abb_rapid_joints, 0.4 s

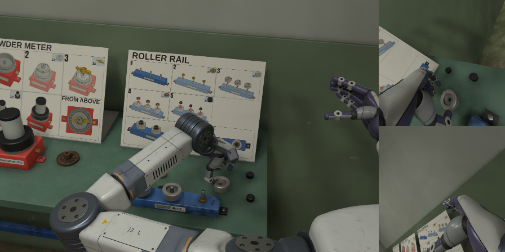R joints 31 19 -22 138 15 -54 99, 498 -32 1180, 38 92 4, 87 -38 31, 96, tips 15 -12 123, 21 106 124, 4 106 125, -13 107 122, -28 104 102. L joints 65 62 -60 114 80 -64 4, 518 212 922, 0 0 -100, -71 70 0, 40, tips 15 -9 116, 15 -85 118, 6 -43 74, -10 -40 66, -21 -39 59. Torso joints 624. Base. Camera -279 346 1640, 82 -4 -57, -4 -100 2
T_ROB_R: MoveAbsJ [31.4,18.9,-22.0,138.5,15.5,-53.6,99.1], vmax, fine, tool0;
T_ROB_R: g_MoveTo 96.0;
T_ROB_R: Set_thumb [14.9,-12.0,123.1];
T_ROB_R: Set_index [21.1,105.6,124.2];
T_ROB_R: Set_middle [3.9,106.3,125.3];
T_ROB_R: Set_ring [-12.6,106.7,121.6];
T_ROB_R: Set_little [-28.1,104.4,102.2];
T_ROB_L: MoveAbsJ [64.8,62.2,-60.4,114.4,79.7,-64.2,4.2], vmax, fine, tool0;
T_ROB_L: g_MoveTo 39.9;
T_ROB_L: Set_thumb [15.3,-9.2,116.5];
T_ROB_L: Set_index [15.1,-84.8,117.7];
T_ROB_L: Set_middle [6.4,-43.3,74.3];
T_ROB_L: Set_ring [-9.7,-40.1,65.7];
T_ROB_L: Set_little [-21.5,-39.5,59.2];
Set_torso [623.5];
Set_base [0.0,0.0,0.0];

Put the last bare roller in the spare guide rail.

T_ROB_L: MoveAbsJ [63.3,62.6,-60.7,115.0,78.3,-62.5,4.2], vmax, fine, tool0;
T_ROB_L: g_MoveTo 39.7;
T_ROB_L: Set_thumb [15.0,-9.9,116.5];
T_ROB_L: Set_index [15.3,-84.3,117.7];
T_ROB_L: Set_middle [5.7,-43.5,74.2];
T_ROB_L: Set_ring [-9.7,-40.5,65.4];
T_ROB_L: Set_little [-21.2,-39.5,59.0];
Set_base [0.0,0.1,0.0];
